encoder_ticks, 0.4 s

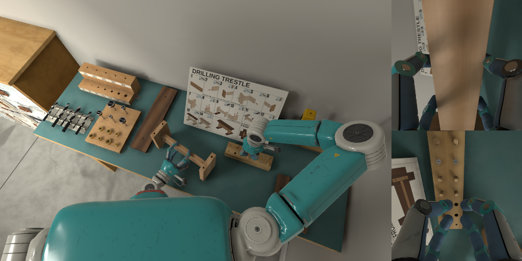R joints 86 78 -113 121 -97 54 130, 357 -349 110, 0 0 -100, -34 94 0, 20, tips 0 -17 123, 16 0 123, 0 16 123, -17 0 123. L joints 0 5 -50 95 -83 -11 130, 389 -65 84, 78 -63 -1, -44 -54 -72, 79, tips 0 48 123, 45 0 122, 0 -45 122, -48 0 122. Torso joints 570. Base. Camera 28 -166 1025, 44 4 -90, -4 -100 -7
3022,2934,766,3427,942,2657,3525,20,0,-17,123,16,0,123,0,16,123,-17,0,123,2045,2109,1478,3124,1100,1918,3532,79,0,48,123,45,0,122,0,-45,122,-48,0,122,570,0,0,2048

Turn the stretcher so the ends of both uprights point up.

3022,2935,766,3428,941,2657,3525,20,0,-17,123,17,0,123,0,17,123,-17,0,123,2044,2105,1478,3107,1016,1918,3613,64,0,7,110,-14,-8,83,7,15,84,5,-5,97,570,0,0,2048
